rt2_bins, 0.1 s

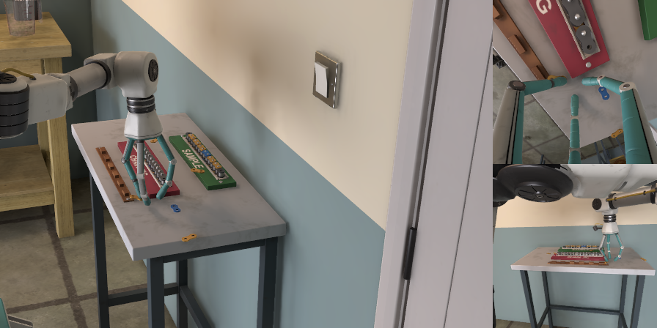R 451 -399 16, 4 -7 -100, 50 -86 9, 32, tips 0 -24 199, 19 11 199, -19 11 200. Base. Camera 13 -1834 756, 39 83 -40, 91 -41 3

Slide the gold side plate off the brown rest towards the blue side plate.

0 130 121 128 128 128 128 210 128 128 128 128 128 128 128 128 128 128 128 128
